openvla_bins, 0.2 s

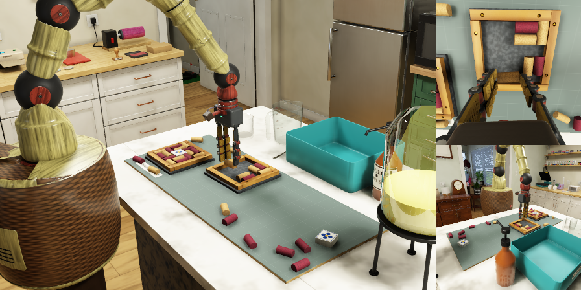R 41 39 1769, 5 92 39, 63 28 -72, 44. Base. Camera 832, -5 -92 -40

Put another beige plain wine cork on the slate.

127 129 135 128 135 132 77 128 128 128
